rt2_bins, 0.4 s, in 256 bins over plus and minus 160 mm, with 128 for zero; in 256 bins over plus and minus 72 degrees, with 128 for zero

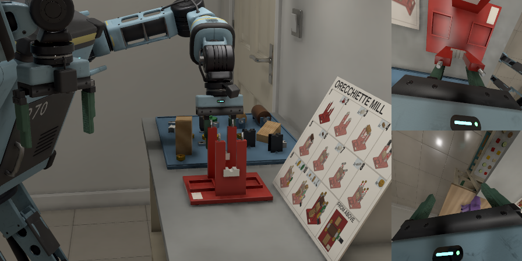R 383 -401 253, 0 0 -100, 48 88 0, 110. L 528 99 94, 7 -16 -98, -90 -43 0, 47. Base. Camera 907 -1251 543, -30 91 -28, 95 31 -1

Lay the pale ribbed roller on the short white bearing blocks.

0 128 128 128 128 128 128 0 129 129 187 128 128 129 146 128 128 128
